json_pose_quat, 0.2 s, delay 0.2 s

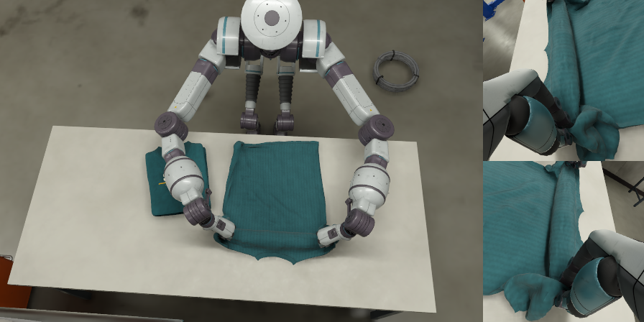R 933 -164 889, -7 -20 -98, 33 92 -21, 0, tips 21 47 154, 28 66 155, 6 64 154. L 933 293 880, -7 20 -98, -34 92 21, 0, tips 21 -48 154, 31 -65 156, 6 -61 153. Base. Camera 1399 15 2638, -41 -6 -91, -8 100 -3
{"right": {"position": [0.933, -0.164, 0.889], "rotation": [0.016, -0.168, -0.980, 0.103], "gripper": 0.000, "thumb": [0.021, 0.047, 0.154], "index": [0.028, 0.066, 0.155], "middle": [0.006, 0.064, 0.154]}, "left": {"position": [0.933, 0.293, 0.880], "rotation": [0.019, 0.177, -0.979, -0.104], "gripper": 0.000, "thumb": [0.021, -0.048, 0.154], "index": [0.031, -0.065, 0.156], "middle": [0.006, -0.061, 0.153]}, "base": [0.000, 0.000, 0.000]}

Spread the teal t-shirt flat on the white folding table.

{"right": {"position": [0.934, -0.165, 0.864], "rotation": [0.015, -0.170, -0.981, 0.094], "thumb": [0.025, 0.081, 0.139], "index": [0.029, 0.042, 0.144], "middle": [0.007, 0.054, 0.148]}, "left": {"position": [0.934, 0.295, 0.859], "rotation": [0.013, 0.177, -0.979, -0.096], "thumb": [0.026, -0.081, 0.139], "index": [0.028, -0.040, 0.145], "middle": [0.007, -0.054, 0.149]}}
